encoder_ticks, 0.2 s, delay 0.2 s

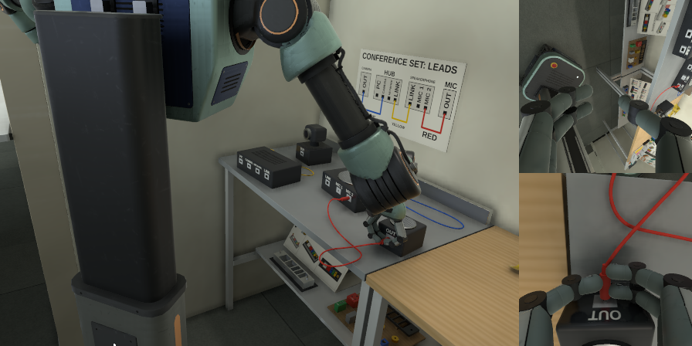R joints -9 37 90 38 -82 -57, 367 -449 32, -1 0 -100, 54 84 0, 4, tips 0 -11 128, 12 9 130, -12 10 129. L joints -55 112 107 164 -26 89, 374 348 178, 13 -57 -81, 59 -62 52, 30, tips 0 24 146, 12 -23 147, -12 -23 147. Torso joints 896. Base. Camera -600 -439 608, 87 32 -39, 36 -93 3
1949,2473,3068,2477,1120,1396,4,0,-11,128,12,9,130,-12,10,129,1419,3319,3260,3911,1753,3056,30,0,24,146,12,-23,147,-12,-23,147,896,0,0,2048

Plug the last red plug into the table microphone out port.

1884,2562,3036,2725,1288,1317,0,0,1,120,12,-2,124,-12,-1,124,1420,3319,3262,3908,1754,3059,30,0,24,146,12,-23,147,-12,-23,147,896,0,0,2048
